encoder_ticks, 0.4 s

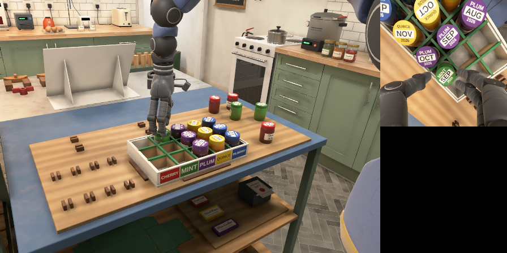R joints -11 123 -28 118 -40 12 42, 470 -700 110, 1 0 -100, 23 97 0, 56, tips 0 -40 177, 15 40 178, -15 38 178. Torso joints 711. Base. Camera 424 172 525, -5 -90 -43, -100 3 5
1918,3453,1733,3387,1592,2187,2524,56,0,-40,177,15,40,178,-15,38,178,711,0,0,2048

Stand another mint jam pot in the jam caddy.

1997,3476,1594,3375,1637,2214,2453,64,0,-44,177,15,43,178,-15,43,178,711,0,0,2048
